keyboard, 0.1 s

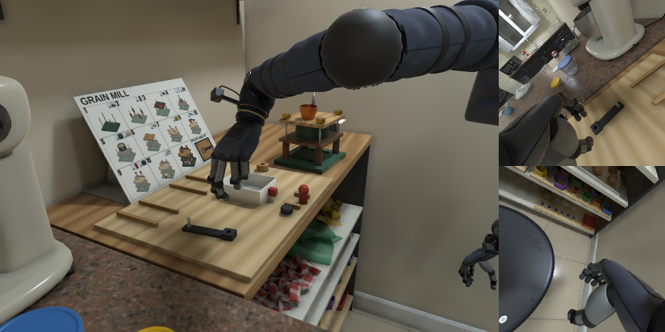R 780 820 1003, 24 93 -28, -61 37 70, 60, tips 15 9 125, 21 84 126, 4 85 125, -12 85 122, -28 87 109. L -44 295 658, 0 100 1, 52 0 85, 38, tips 15 -20 124, 23 -73 125, 6 -73 125, -10 -40 66, -21 -39 60. Camera 1308, 0 35 94, 100 1 0

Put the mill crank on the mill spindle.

R> x1 L> a2 f15 s5 q3
